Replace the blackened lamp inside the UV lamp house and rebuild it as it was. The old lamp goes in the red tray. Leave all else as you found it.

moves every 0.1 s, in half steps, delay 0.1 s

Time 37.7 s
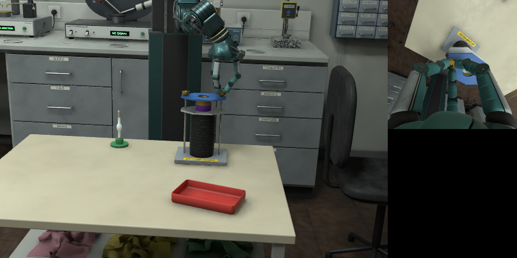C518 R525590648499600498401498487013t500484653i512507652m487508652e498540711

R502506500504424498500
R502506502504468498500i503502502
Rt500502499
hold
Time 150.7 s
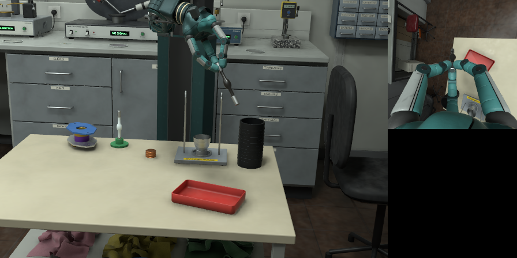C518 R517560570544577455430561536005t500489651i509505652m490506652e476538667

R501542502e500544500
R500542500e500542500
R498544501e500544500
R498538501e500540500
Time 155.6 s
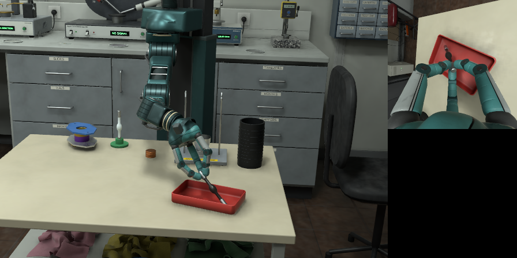C518 R508633570544577454431562538007t500489652i511506652m489506653e472605669

R485526502i489495494m511492493
R488524500
R490522499t500504499i488495494m511492493
R490522499i488495494m511493493
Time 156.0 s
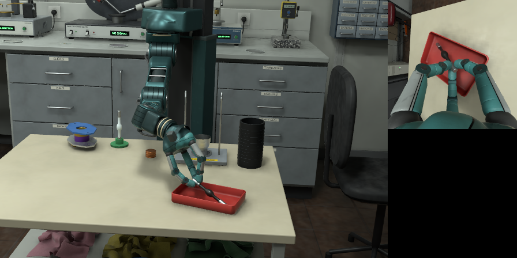C518 R505638571544577454431562538007t500490651i511507653m489506653e470607670

R490520499i488495493m511493493
R493520499t500503499i487495493m511493493
R496512497i487495493
R497506499i487495493
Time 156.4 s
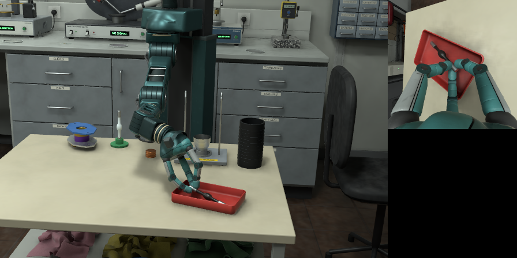C518 R503642570544577454431562538008t500490651i512507654m489507653e469607670

R500500500t500501500i486495492
Ri486495492
Ri486495493m513493493
Ri487496493m513493493
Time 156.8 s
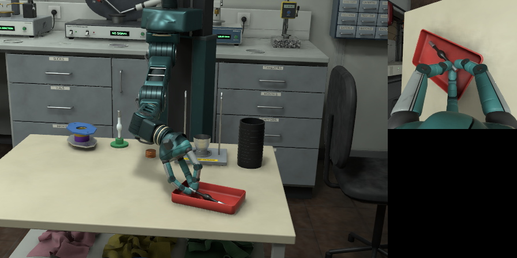C518 R503643570544577454431562538008t500490651i512507653m488507653e469606669

Ri487496493m513494493
Ri486496493
Ri486496492m513494492
Ri486496492m514494492
R502502499i486496492m514494492
Ri486496493m514494492
R500500500i493498497m507497497
R500496500t500499500i500500501m501500500
Ri501500500m499500500
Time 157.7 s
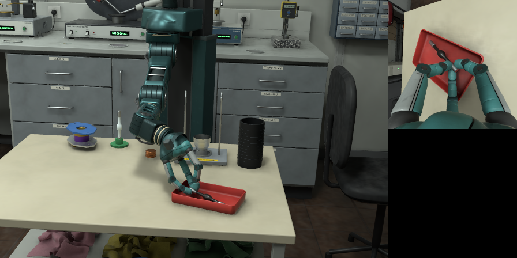C518 R503643570544577454431562538008t500490651i512507653m488507653e469606669

Rt500498500i501501499m499501499
Rt500497500i501501499m499501499
Rt500496500i502501499m498501499
Rt500491501i506504500m494504500
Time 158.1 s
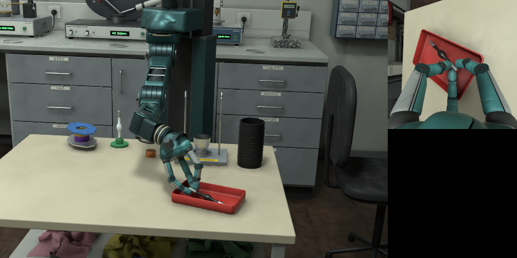C518 R503643570543578454431561538012t500488651i514508653m486508653e469606669

Ri506503500
Rt500494501i504502500m496502500
Rt500497501
R500498500
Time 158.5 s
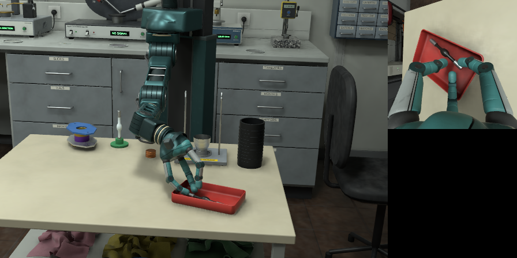C518 R503643570543578454431561538026t500480652i519511653m481511653e469606669

R500492500
R500484500e499484498
R500476500e499472498
R500468500e500464500
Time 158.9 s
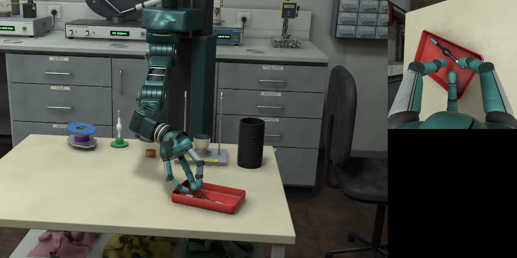C518 R503641570543578454431561538028t500478652i519511653m481511653e469605669

R499464503e500462500
R500458500e500456500
R500452500e500456500
R500446500e500456500
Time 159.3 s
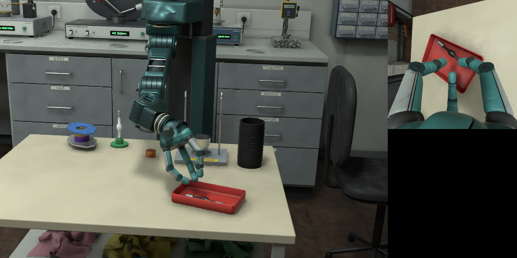C518 R503633570543578454431561538028t500478652i519511653m481511653e469597669

R500444500e500456500
R500450500e500456500
R500454500e500456500
R500456500e500456500
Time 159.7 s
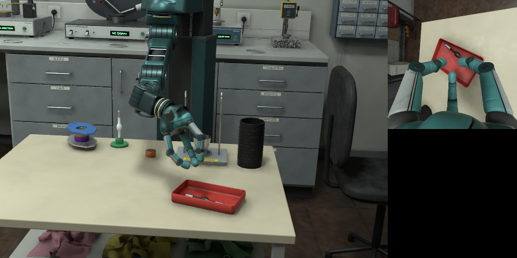C518 R503622570543578454431561538028t500478652i519511653m481511653e469588669

R500456500e500456500
R500456500e500456500
R500458500e500458500
R500460500e500460500
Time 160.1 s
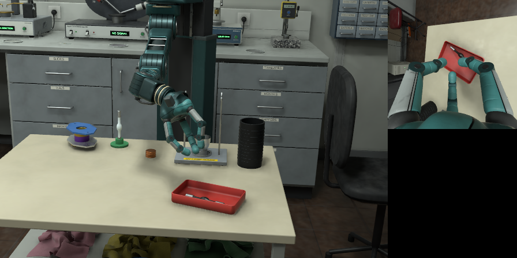C518 R503613570543578454431561538028t500478652i519511653m481511653e469578669

R498462501e500460500
R498458501e500456500
R501454502e500454500
R501450502e500454500
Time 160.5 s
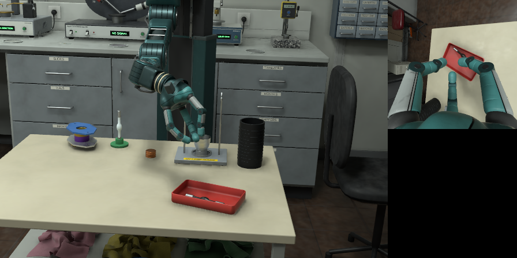C518 R503604570543578454431561538028t500478652i519511653m481511653e469570669

R500454500e500452500
R500456500e499452498
R500454500e500452500
R500452500e500454500
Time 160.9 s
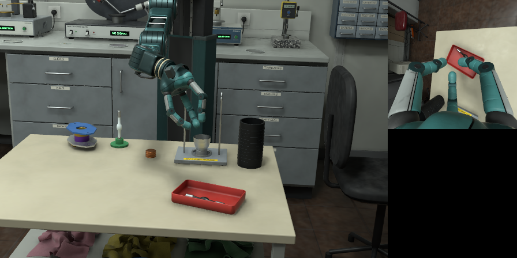C518 R503594570543578454431561538028t500478652i519511653m481511653e469560669

R500452500e500454500
R500452500e500454500
R500454500e500454500
R500456500e500454500
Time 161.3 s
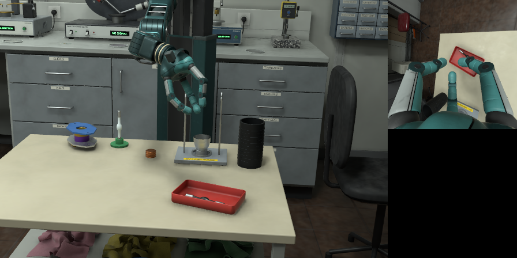C518 R503584570543578454431561538028t500478652i519511653m481511653e469550669

R500456500e500454500
R500454500e500454500
R500454500e500454500
R498456501e500456500
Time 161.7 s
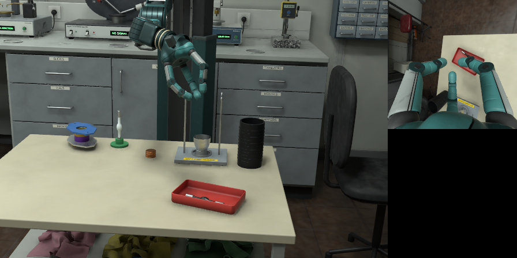C518 R503575570543578454431561538028t500478652i519511653m481511653e469540669

R498454501e500456500
R500454500e500454500
R500454500e500454500
R501454502e500454500
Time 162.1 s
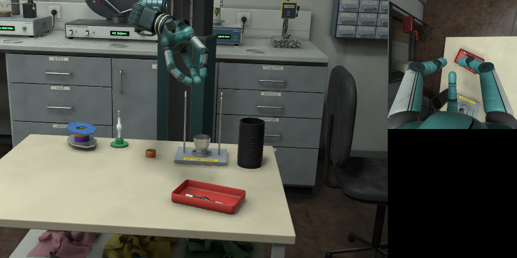C518 R503565570543578454431561538028t500478652i519511653m481511653e469531669

R500458500e500454500
R500464500e500454500
R500470500e500458500
R500476500e500472500
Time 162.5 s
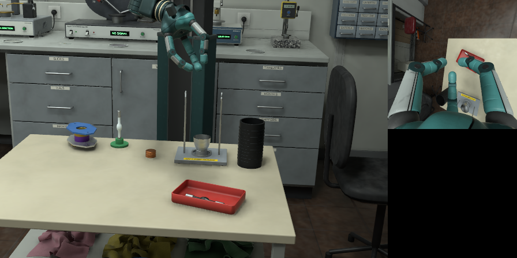C518 R503557570543578454431561538028t500478652i519511653m481511653e469521669

R500486500e500484500
hold
hold
R500498500
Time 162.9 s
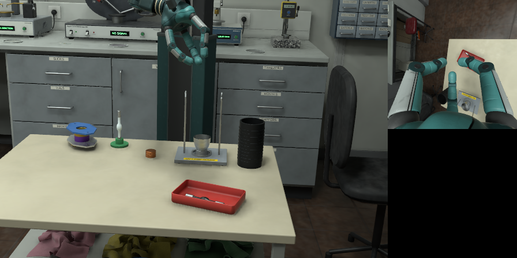C518 R503553570543578454431561538028t500478652i519511653m481511653e469517669

hold
hold
R488508516495498503500t500499500i501500500m499500500
R476516531492498507500
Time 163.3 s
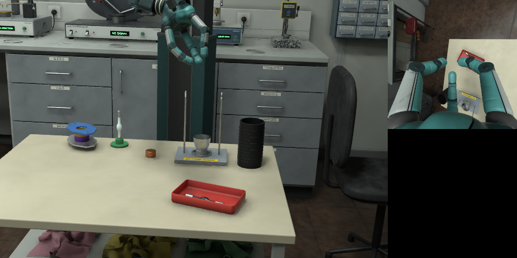C518 R503553570543578454431561538028t500478652i519511653m481511653e469517669

R469524540490498508500t500499500
R463526548487496510500
R448538568483496514500
R440544581480496518500
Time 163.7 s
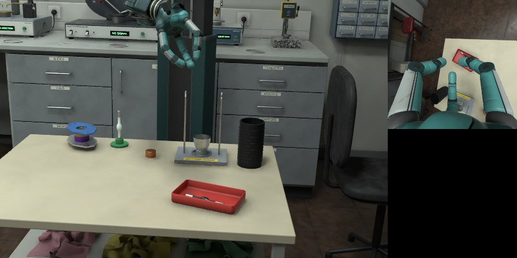C518 R497558578540576449427560532029t500477652i520512653m480512653e467535678

R437544585481496520500
R436544583490496519500
R435546582501498518500
R434546580508500518500
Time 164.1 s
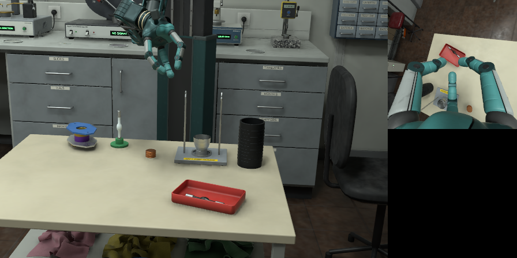C518 R484567595531574441418553524029t500477652i520512653m480512653e463555694

R435546582510502517500
R437544581512504518500
R437544581516504516500
R436544579518504515500
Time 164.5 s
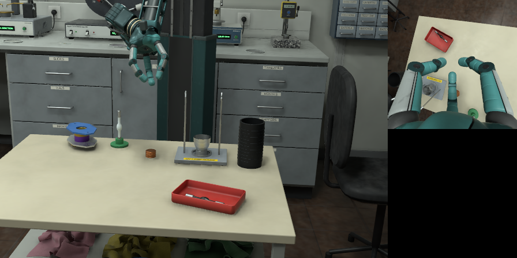C518 R470577612520581445413540528029t500477652i520512653m480512653e460564707

R434546580521506513500
R436546579524508514500
R436546579524508514500
R436546579526508511500
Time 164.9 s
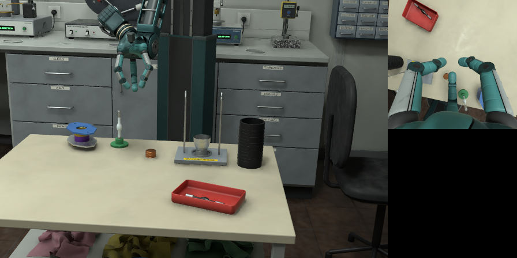C518 R456587630509590457411527536029t500477652i520512653m480512653e458569716

R436544579533510507500
R435544577537512505500
R435544577538512502500
R440542572535510501500
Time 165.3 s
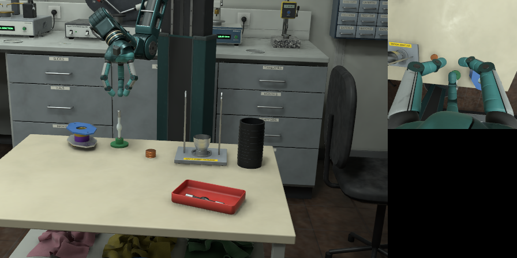C518 R443596647502597477412513546029t500477652i520512653m480512653e456570721

R446536564530508501500
R463526545523506501500
R484512520513504502500
hold
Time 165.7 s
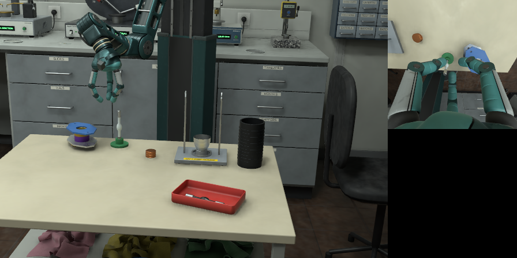C518 R432604661501600498415502553029t500477652i520512653m480512653e452570722

R502500499
hold
B496500500
B483500500
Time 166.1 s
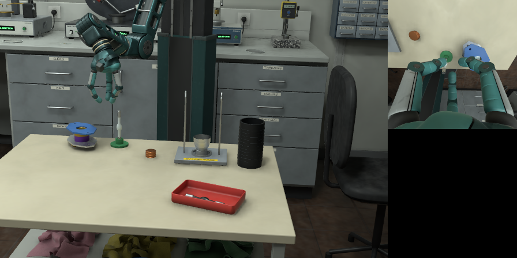C518 R431605661500600500416500554029t500477652i520512653m480512653e452570722

B468500500
B460500501
B464500501
B477500501
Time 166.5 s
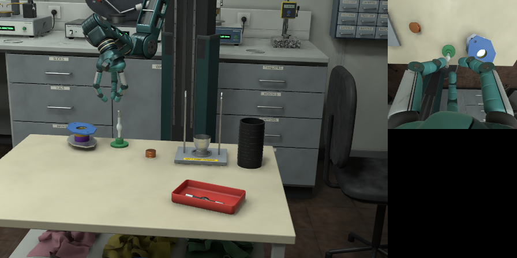C518 R436605671500600500416500554029t500477652i520512653m480512653e457570731

hold
hold
hold
hold
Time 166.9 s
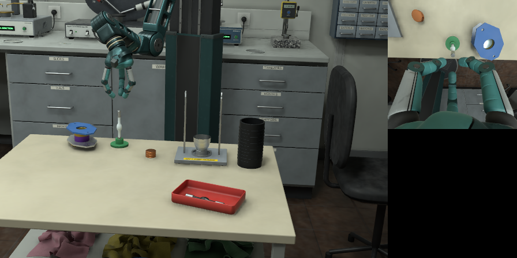C518 R440605676500600500416500554029t500477652i520512653m480512653e460570737

hold
hold
hold
hold
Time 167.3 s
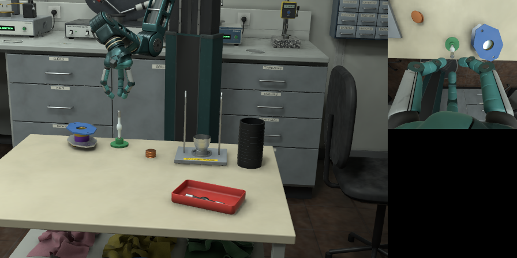C518 R440604677500600500416500554029t500477652i520512653m480512653e460570736

R498524497
R501544502
R500556504
R499556503
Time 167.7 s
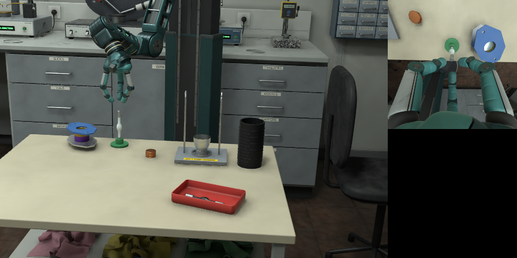C518 R439609676500600500416500554029t500477652i520512653m480512653e461570737

R500552500
R499540498
R499522498
R501508502
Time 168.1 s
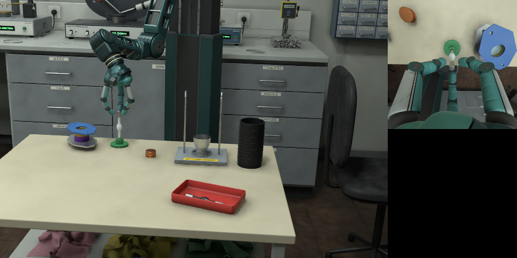C518 R439620676500600500416500554029t500477652i520512653m480512653e462571739

hold
hold
hold
hold
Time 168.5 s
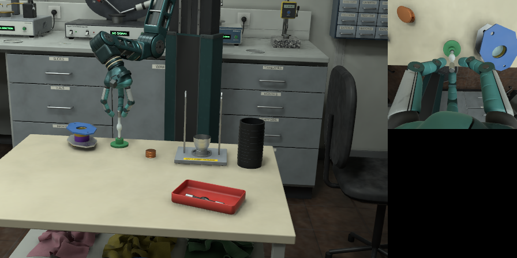C518 R439621676500600500416500554029t500477652i520512653m480512653e462571739

Rt500505500i495497500m505497500
R501500502
Rt500505500i494497500m505497500
Rt500505500i494497499m505497499
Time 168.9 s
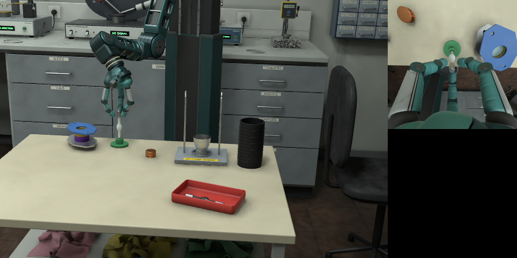C518 R439621676500600500416500554022t500481652i517510653m483510653e462572739

Rt500505500i494497499m505497499
Rt500505500i495497500m505497500
Rt500505500i496497500m504498500
Rt500504498i495497497m505497497
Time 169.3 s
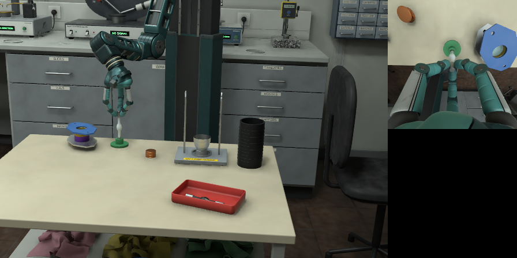C518 R439621677500600500416500554010t500486653i511506653m488507653e462572740

Rt500514492i482490488m517490488
R500502500t500522485i472484477m527484478
Rt500525484i470483474m530483475
Rt500524485m529483476
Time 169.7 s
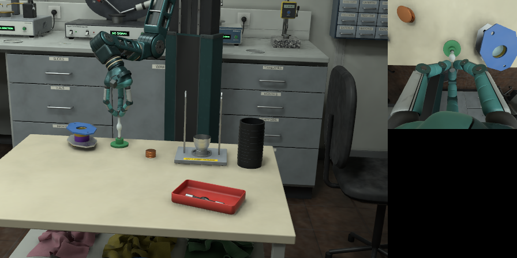C518 R439621677500600500416500554006t500488652i509505652m490506651e462572740

R500496500t500523485i471483476
R500478500
R500458500
R500448500
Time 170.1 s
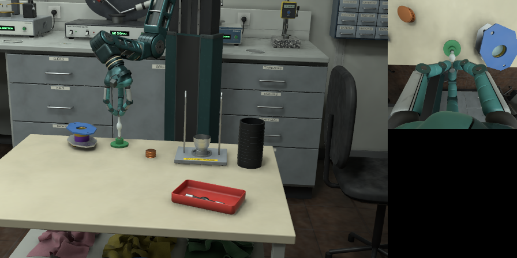C518 R439619677500600500416500554005t500489651i509505651m490506651e462571739

R504448500
R527458499
R554470495
R581474494
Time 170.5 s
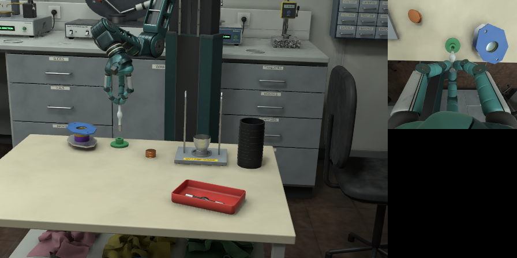C518 R441609676500600500416500554005t500489651i509505651m490506651e462571738

R596472492
R604470493
R603470491
R601470485
